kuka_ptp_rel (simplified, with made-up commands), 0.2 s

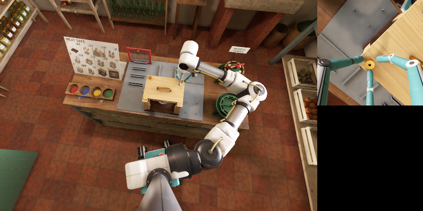R joints 83 59 -75 118 90 -100 -26, 519 -277 216, -1 0 -100, 9 100 0, 33, tips 0 -23 200, 20 12 200, -20 11 200. Torso joints 384. Base. Camera 49 -21 1083, 35 -7 -93, -21 -98 0

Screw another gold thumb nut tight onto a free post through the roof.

PTP_REL {A1 -0.35, A2 0.09, A3 0.41, A4 0.15, A5 -0.17, A6 -0.21, A7 -23.97}
GRIP(32.3)
